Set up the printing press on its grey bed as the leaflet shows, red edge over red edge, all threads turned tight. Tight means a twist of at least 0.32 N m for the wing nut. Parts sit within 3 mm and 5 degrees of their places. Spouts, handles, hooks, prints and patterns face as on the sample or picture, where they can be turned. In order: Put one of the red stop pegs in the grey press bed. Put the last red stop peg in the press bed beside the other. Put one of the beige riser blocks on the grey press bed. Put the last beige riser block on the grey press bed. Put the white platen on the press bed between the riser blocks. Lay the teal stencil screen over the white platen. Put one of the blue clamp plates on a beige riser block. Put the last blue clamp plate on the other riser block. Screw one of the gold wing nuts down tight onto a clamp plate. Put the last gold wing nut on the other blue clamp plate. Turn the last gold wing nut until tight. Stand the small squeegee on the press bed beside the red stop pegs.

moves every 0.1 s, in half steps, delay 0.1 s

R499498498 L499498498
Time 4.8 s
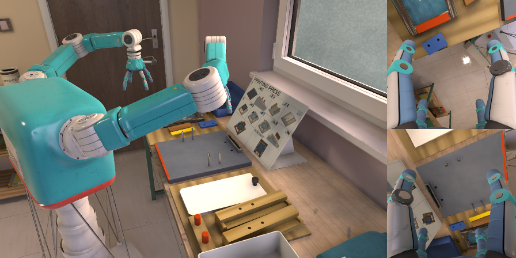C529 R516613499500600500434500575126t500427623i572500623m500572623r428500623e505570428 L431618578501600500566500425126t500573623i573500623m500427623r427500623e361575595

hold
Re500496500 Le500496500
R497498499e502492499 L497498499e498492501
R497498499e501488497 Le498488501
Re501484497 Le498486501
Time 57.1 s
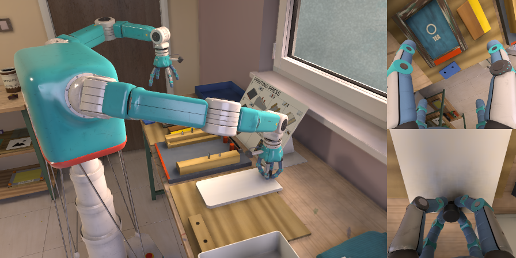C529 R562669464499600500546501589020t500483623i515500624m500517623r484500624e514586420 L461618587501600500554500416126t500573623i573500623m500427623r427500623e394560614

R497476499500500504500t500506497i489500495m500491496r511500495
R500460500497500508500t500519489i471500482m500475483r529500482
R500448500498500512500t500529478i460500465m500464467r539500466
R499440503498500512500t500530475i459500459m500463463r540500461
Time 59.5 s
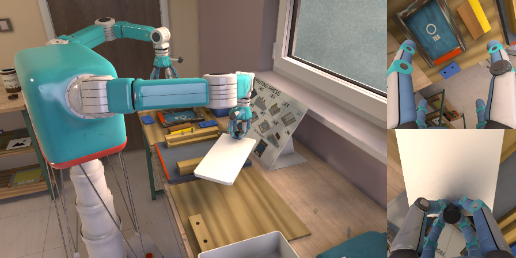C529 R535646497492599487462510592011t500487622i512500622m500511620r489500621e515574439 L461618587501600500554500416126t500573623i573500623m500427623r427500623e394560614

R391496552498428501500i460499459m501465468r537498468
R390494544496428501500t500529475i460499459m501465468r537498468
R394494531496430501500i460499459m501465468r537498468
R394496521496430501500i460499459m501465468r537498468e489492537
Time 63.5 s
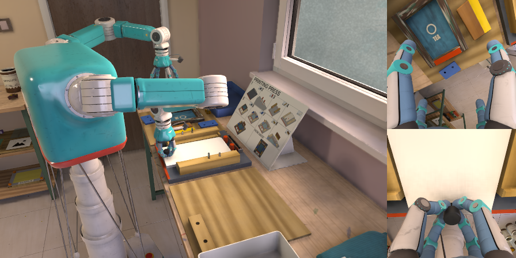C529 R466666499502600498452499412009t500489620i511500621m500512621r489500621e510582453 L461618587501600500554500416126t500573623i573500623m500427623r427500623e394560614

R497496499t500509495i486499492m501489494r511499495
R497494499t500499500i501500500m500501500r499500500
R497492499t500498500i502500500m500502500r498500500
R499492498t500498499i502500499m500502499r498500499
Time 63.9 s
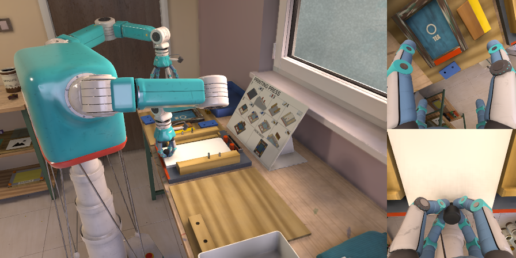C529 R466666499501600498452498412014t500486621i513500622m500514622r487500622e510582453 L461618587501600500554500416126t500573623i573500623m500427623r427500623e394560614

Rt500497499i503500499m500503499r497500499
R500492500t500489500i512500500m500512500r487500500
R500480500t500486502i515500501m500514501r485500501
R500462496t500491502m500513501r487500501
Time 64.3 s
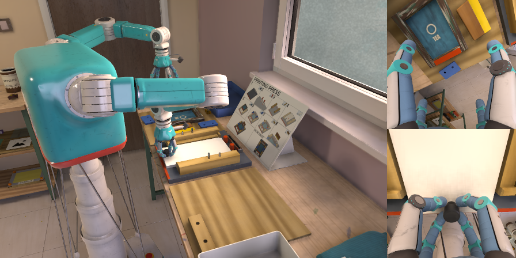C529 R466665500501600498452499412029t500478621i520500622m500521622r479500622e511581453 L461618587501600500554500416126t500573623i573500623m500427623r427500623e394560614

R506438483500506500500t500498501i504500501m500505501r495500501
R516420464500512500500t500501501m500500501r500500501
R534420433500522500500
R547434408500530500500i499500500r502500500
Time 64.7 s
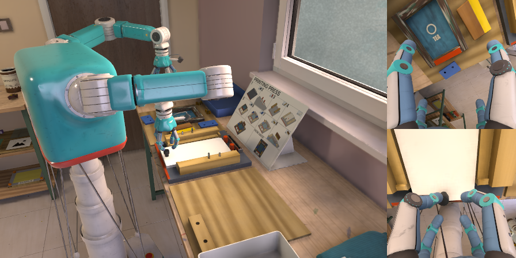C529 R469651494501600498446499416042t500473623i528500623m500528623r472500623e513572447 L461618587501600500554500416126t500573623i573500623m500427623r427500623e394560614

R556460392500534500500m500499500
R558484386500534500500
R559496382500536500500
R557498385501536502500
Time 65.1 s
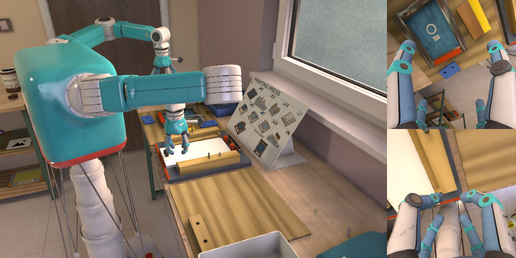C529 R482644471500600499427499432040t500473623i527500623m500527623r473500623e515563417 L461618587501600500554500416126t500573623i573500623m500427623r427500623e394560614

R560498381500536500500
R559498384500536500500
R559498382500536500500
R558498386500534500500
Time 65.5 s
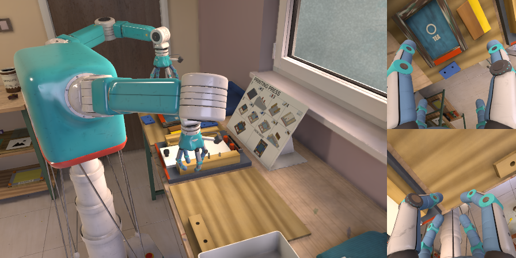C529 R494644446499600499411499454040t500473623i527500623m500527623r473500623e502558385 L461618587501600500554500416126t500573623i573500623m500427623r427500623e394560614

R552498398500532500500
R543502414500526500500
R527510444500518500500
R513516473499510498500
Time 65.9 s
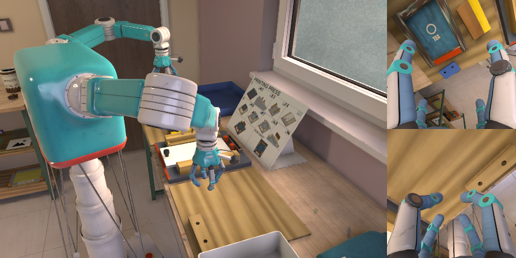C529 R505645425499600500403499475040t500473623i527500623m500527623r473500623e486553368 L461618587501600500554500416126t500573623i573500623m500427623r427500623e394560614

R505510491
R501502497500500500500
hold
hold
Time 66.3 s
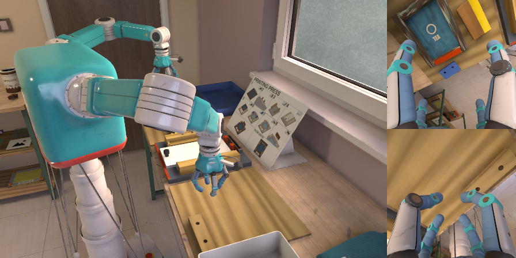C529 R506647423499600500403499477040t500473623i527500623m500527623r473500623e485553367 L461618587501600500554500416126t500573623i573500623m500427623r427500623e394560614

B500500499
B500500492
B502500479
B503500463
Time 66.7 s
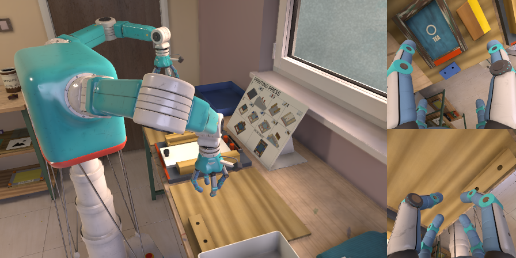C529 R506647422499600500402499478040t500473623i527500623m500527623r473500623e484553367 L463618586501600500553500415126t500573623i573500623m500427623r427500623e394560614

R499498496 L501498497 B503499450
B504497439
L501498497 B505496433
B506494431
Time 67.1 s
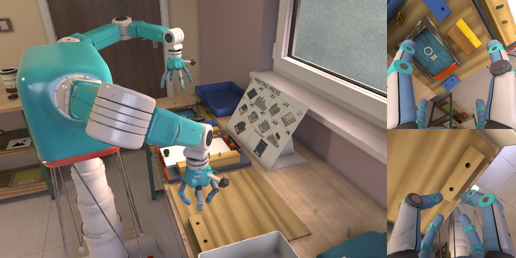C529 R495647406499600500400499494040t500473623i527500623m500527623r473500623e468553357 L480618575501600500539500408126t500573623i573500623m500427623r427500623e414560614

L502498499 B506492433
B505490438
L500498500 B504488449
B503486457
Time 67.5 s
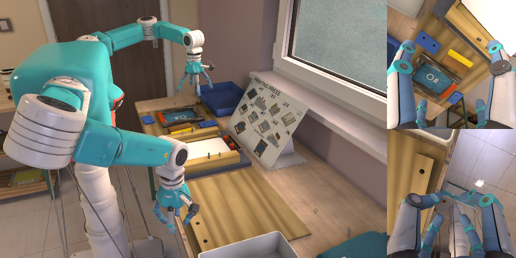C529 R480647389499600500401499515040t500473623i527500623m500527623r473500623e442553346 L500618557501600500519500402126t500573623i573500623m500427623r427500623e445560609

B502484468
B501483478
L496496501
hold
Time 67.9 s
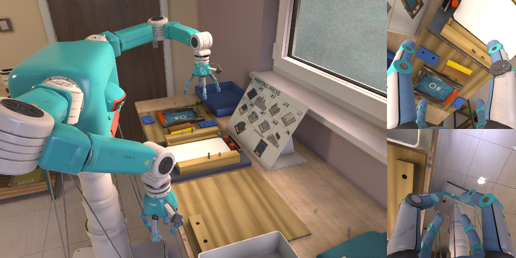C529 R474647384499600500403499523040t500473623i527500623m500527623r473500623e430553343 L506618550500600500511500401126t500573623i573500623m500427623r427500623e457560605

R498496501
hold
R500498500
hold
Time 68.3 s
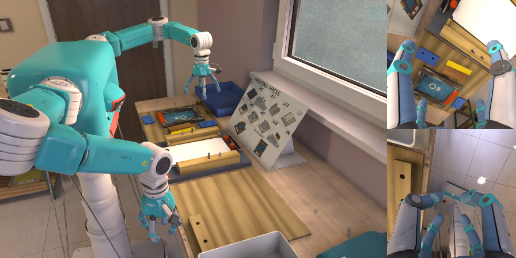C529 R472647384499600500403499523040t500473623i527500623m500527623r473500623e428553343 L506618550500600500510500401126t500573623i573500623m500427623r427500623e457560605

hold
R500498500
hold
L498498501
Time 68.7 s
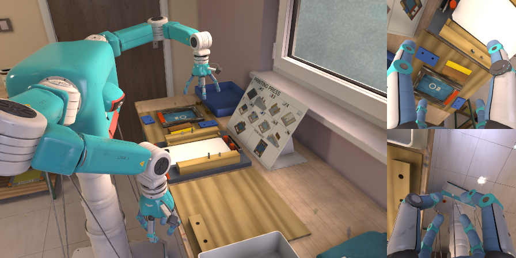C529 R472647383499600500403499524040t500473623i527500623m500527623r473500623e428553343 L506618549501600500510500401126t500573623i573500623m500427623r427500623e458560604

Lt500494500i494500500m500506500r506500500 B500500500
L493496505500502500500t500488500i488500500m500512500r512500500
L478500511500506500500t500489500i489500500m500511500r512500500
R503498501 L463512532500512500500t500491500i489500500m500511500r511500500
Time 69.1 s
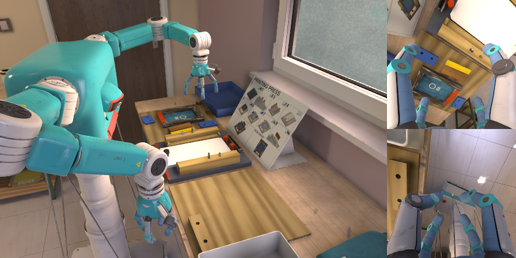C529 R470647383499600500403499524040t500473623i527500623m500527623r473500623e426553343 L504618549501600500508500400114t500564623i564500624m500436624r436500624e457560604

R506498504 L445530550500518500500t500494500i489500500m500511500r511500500
L423548565500522500500t500495500i489500500m500511500r511500500
L410562572500526500500t500495500i489500500m500511500r511500500
L408570573500528500500t500494500i496500500m500504500r504500500
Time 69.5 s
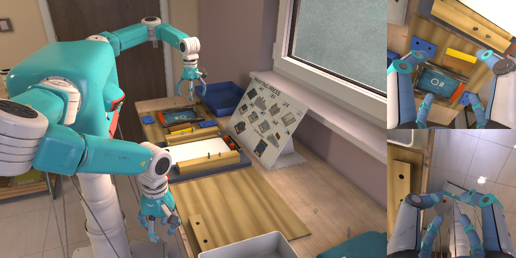C529 R472647384499600500403499524040t500473623i527500623m500527623r473500623e428553343 L491627561501600500494500400093t500555624i551500623m500449624r449500623e447562615

R497498499 L410572572500528500500t500492500i496500500m500504500r504500500
L410572572500528500500t500491500i496500500m500504500r504500500
L408572573500528500500t500498500i490500499m500510499r510500499
R495498498 L411570570500528500500t500503500i499500500m500501500r501500500
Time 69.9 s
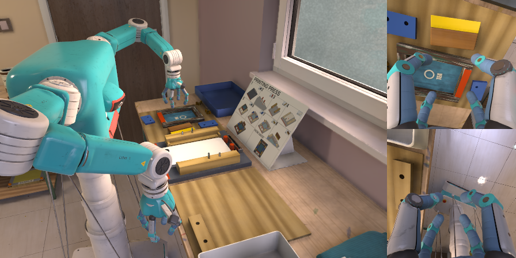C529 R472647384499600500403499524040t500473623i527500623m500527623r473500623e428553343 L472643578501600500473500404078t500546624i545500623m500455623r455500623e428565628

L417570567502526499500t500500499i498500500m500502500r501500500
L433568554502522499500t500496499i502500500m500498500r498500500
L451558539500518500500r499500500
L473538524500510500500
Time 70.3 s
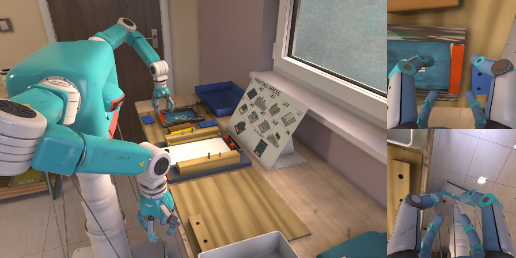C529 R472647383499600500403499524040t500473623i527500623m500527623r473500623e428553343 L455659591501600500456501410075t500545623i543500623m500457623r457500623e412565633

L489518511500504500500
L498506501
hold
hold
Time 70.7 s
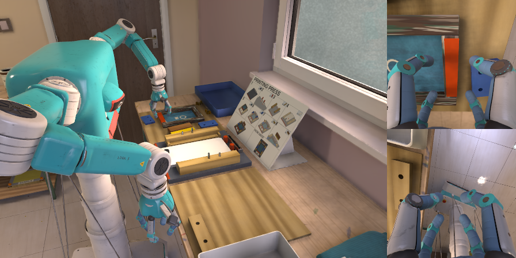C529 R472647383499600500403499524040t500473623i527500623m500527623r473500623e428553343 L453663593501600500453500412074t500544623i544500623m500456623r457500623e409567633

hold
hold
L498496501
hold
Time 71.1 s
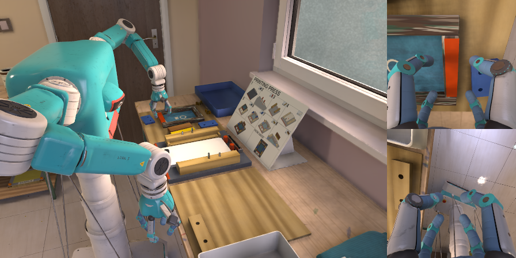C529 R472647383499600500403499524040t500473623i527500623m500527623r473500623e428553343 L453663593501600500453501412074t500544623i544500623m500456623r457500623e409567633

hold
L500504500t500498501i498500500m500502500r502500500
L501514502t500495501i495500500m500505500r505500500e514506497
L501526504t500495500
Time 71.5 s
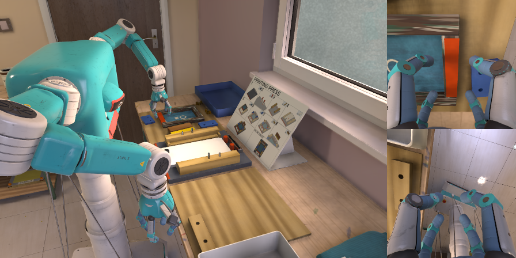C529 R472647383499600500403499524040t500473623i527500623m500527623r473500623e428553343 L453664593501600500453501412072t500543623i543500623m500457623r457500623e409567633

L503530503t500495500i495500500m500505500r505500500
L498528501t500495500i495500500m500505500r505500500
L498518501t500495500i495500500m500505500r505500500
L500508500t500495500i495500500m500505500r505500500
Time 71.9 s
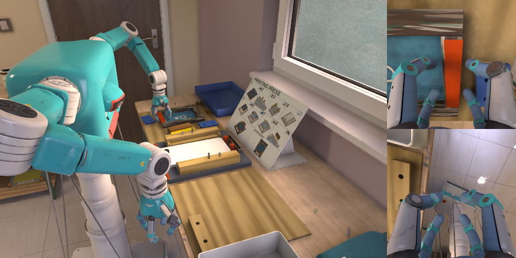C529 R472647383499600500403499524040t500473623i527500623m500527623r473500623e428553343 L453670593501600500453500412060t500536623i537500623m500463623r463500623e412570633

Lt500495500i495500500m500505500r505500500
Lt500495500i495500500m500505500r506500500
Lt500495500i495500500m500505500r506500500
Lt500495500i495500500m500505500r506500500
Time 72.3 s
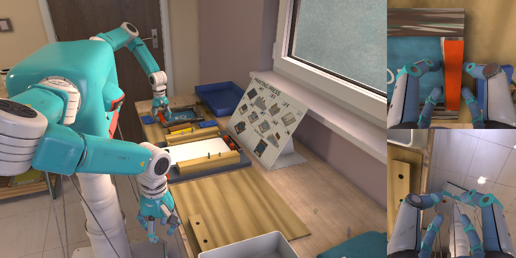C529 R472647383499600500403499524040t500473623i527500623m500527623r473500623e428553343 L454671593501600500453501412048t500530623i531500623m500469623r469500623e413571633

Lt500495500i495500500m500505500r506500500
Lt500495500i495500500m500505500r506500500
Lt500499500i495500500m500505500r506500500
L498496501t500491496i488500495m500512495r512500495
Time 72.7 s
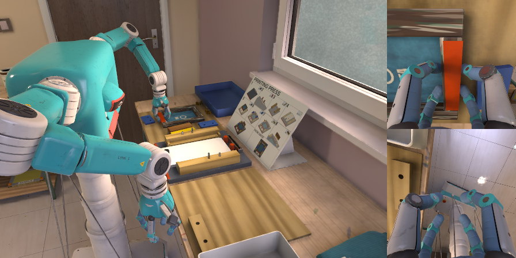C529 R472647383499600500403499524040t500473623i527500623m500527623r473500623e428553343 L453671593501600500453501412039t500525624i527500624m500473624r475500624e413571633

L498484501t500478489i470500484m500530484r530500483
L499466498t500468479i458500468m500542468r542500467
L503448486t500469479i458500466m500543466r542500465
L509436468
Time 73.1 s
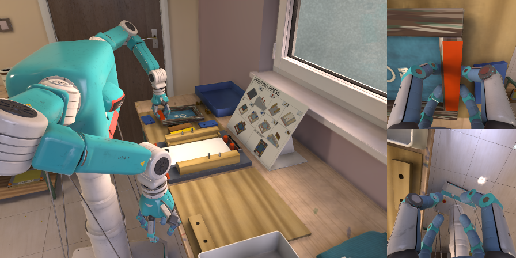C529 R472647384499600500403499524040t500473623i527500623m500527623r473500623e428553343 L453666593501600500453500412033t500522622i524500622m500476623r477500623e412569633

L518428441i458500467
L525426412501500497500
L530430391500500496500
L532436380500500496500e602512464
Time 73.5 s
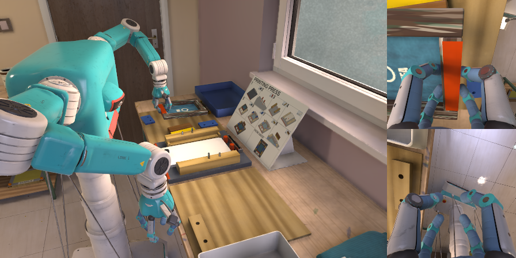C529 R472647383499600500403499524040t500473623i527500623m500527623r473500623e428553343 L458652578502600500453501412033t500522622i524500622m500476623r477500623e416566632

L533456377
L534478379501500497500
L533492377500500496500
L534496379
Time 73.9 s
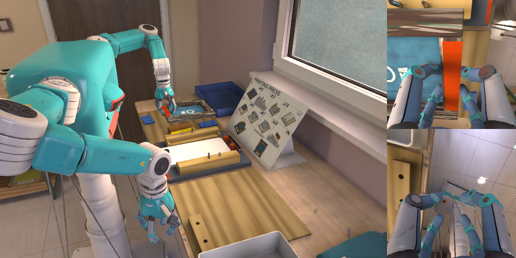C529 R472647383499600500403499524040t500473623i527500623m500527623r473500623e428553343 L465644552503600501453502412033t500522622i524500622m500476623r477500623e441571621

R497496499 L533496377500500496500e599528396
L533496377500500496500e586520391
L532498380e571520386
L530504380500500496500e557522385
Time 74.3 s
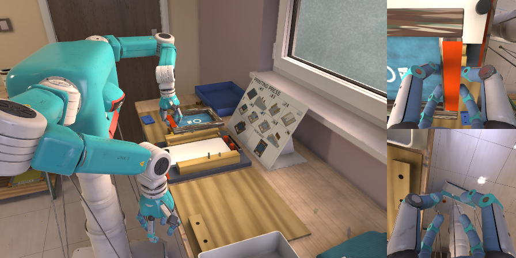C529 R472647383499600500403499524040t500473623i527500623m500527623r473500623e427553343 L473644525504600501454503411033t500522622i524500622m500476623r477500623e462578599

L525522395t500471481e540526396
L521538418500502496500
L512536450
L504524477
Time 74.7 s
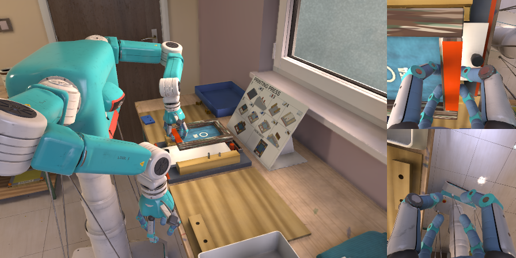C529 R472647383499600500403499524040t500473623i527500623m500527623r473500623e428553343 L478650504506600502453504412033t500522622i524500622m500476623r477500623e472584577

L500508494
hold
hold
Re494508500 L498504501501498497500
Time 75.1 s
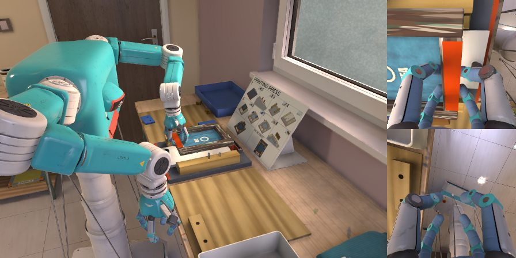C529 R472647383499600500403499524040t500473623i527500623m500527623r473500623e428553343 L479653503506600502453504412033t500522622i524500622m500476623r477500623e472586573

L498512501
L496516500
L496516500502500499500
L496520500
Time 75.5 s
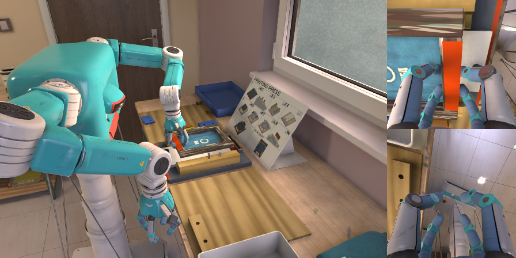C529 R472647383499600500403499524040t500473623i527500623m500527623r473500623e427554343 L478656503507600502454505411033t500522622i524500622m500476623r477500623e472588573

L500518500
L500516500
L498514501
L498512501500500500500
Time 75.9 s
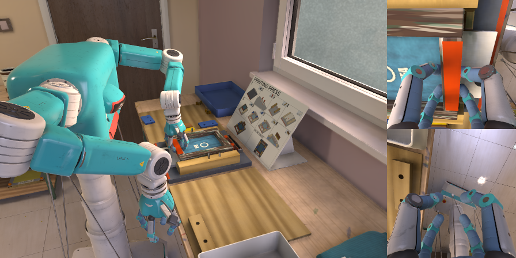C529 R472647383499600500403499524040t500473623i527500623m500527623r473500623e427554343 L478661503506600503454505411033t500522622i524500622m500476623r477500623e472591572

L500510500499500503500
L500506500498500505500t500472482i458499466m500542465r542499465
L497502499498500505500
hold
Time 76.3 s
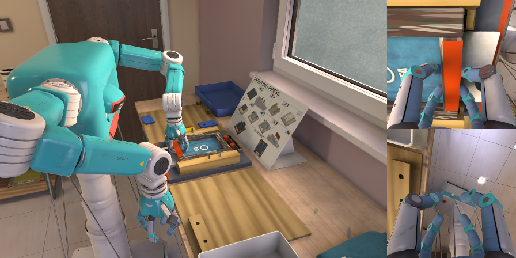C529 R472647383499600500403499524040t500473623i527500623m500527623r473500623e427554343 L478663503503600501454503411033t500522622i524500622m500476622r477500623e471593573

L498498501i458499467m500542466r542499465
Li458499467r542499465
Li458499467r542499465
L500498500499500503500t500477488i465499478m500535477r535499476
Lt500492497i486499495m500514495r514499495
L498496501t500501500i501500500m500499500r499500500
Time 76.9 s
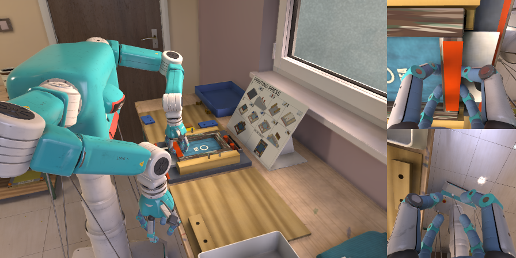C529 R472647383499600500403499524040t500473623i527500623m500527623r473500623e427554343 L478663503502600501454502411033t500522622i524500622m500476622r477500623e471593573

L498492501t500502500i502500500m500498500r498500500
L498492501t500502500i503500500m500497500r497500500
L498490501t500503500i503500500m500497500r496500500
L498484501t500513500i512500500m500488500r486500500
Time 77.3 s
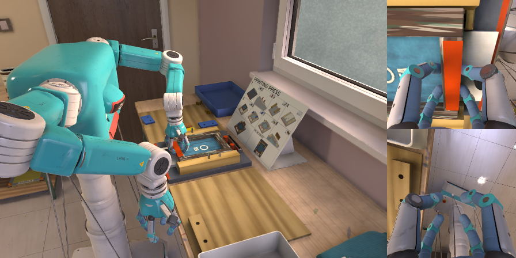C529 R472647383499600500403499524040t500473623i527500623m500527623r473500623e427554343 L478663503502600501454501411039t500525623i527500623m500473623r474500623e471593573

L499462503t500524500i521500500m500479500r478500500
L496442512t500527500i525500500m500475500r474500500
L492446540500498500500t500521500i522500500m500478500r478500500
L486464568500496500500t500511500
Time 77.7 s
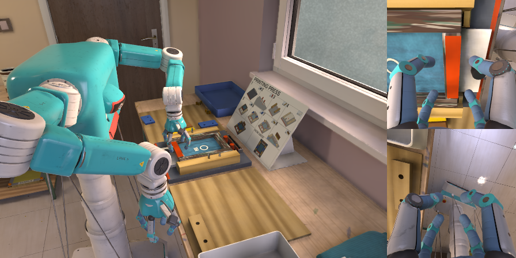C529 R472647383499600500403499524040t500473623i527500623m500527623r473500623e427554343 L478656504502600501454501411080t500548623i546500624m500454624r455500624e472589575

L478482595500496500500
L470494615500496500500
L463498622500494500500
L458498622
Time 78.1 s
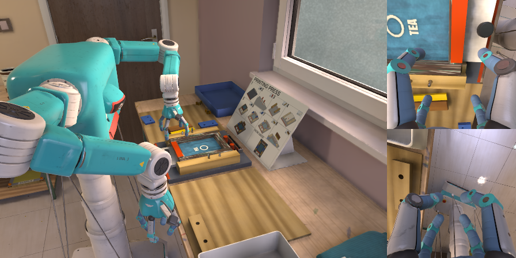C529 R472647383499600500403499524040t500473623i527500623m500527623r473500623e427554343 L474651524502600500456501410104t500559623i559500623m500441623r442500624e465584594

L453498620501496502500
L450498619501494502500
L446498614
L444496608500496500500
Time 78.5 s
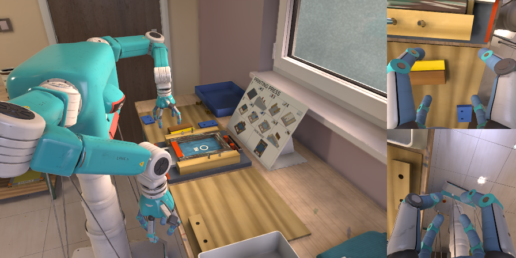C529 R472647383499600500403499524040t500473623i527500623m500527623r473500623e427554343 L464651550502600500460501408104t500559623i559500623m500441623r441500624e445579618

L459496575
L478498537e458474519
L488498520501498502500
L490498519
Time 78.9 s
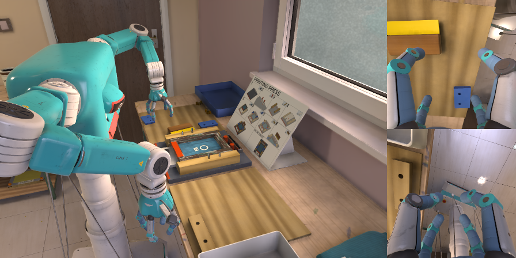C529 R472647383499600500403499524040t500473623i527500623m500527623r473500623e427553343 L455651566502600500461500408104t500559623i559500623m500441623r441500624e427571628

L486498519
L486498519
L488498518
L488498518500498500500e468508511
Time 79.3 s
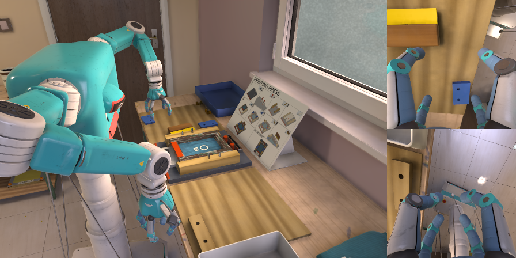C529 R472647383499600500403499524040t500473623i527500623m500527623r473500623e427553343 L453651570501600500462500407104t500559623i559500623m500441623r441500624e422569630

L488498520e460518514
Re500500500 L488500518500500500500e456536513
Re500496500 L488498518e447550513
L478506530500498500500e432542512
